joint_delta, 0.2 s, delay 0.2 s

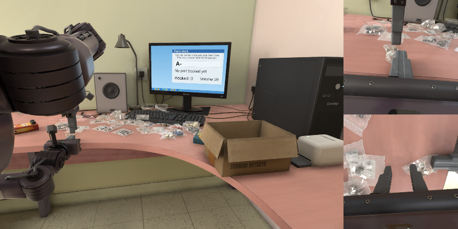R joints 106 -3 -124 53 -71 32 47, 607 -34 30, 1 -1 -100, -99 -16 -1, 33. L joints 24 1 -81 83 82 -25 -173, 538 -52 12, 100 7 -3, 7 -100 1, 0. Torso joints 540. Camera -236 -384 321, 96 -10 -26, -10 -99 1

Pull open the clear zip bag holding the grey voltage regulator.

R493505502509507490501500 L499500501499498497501500
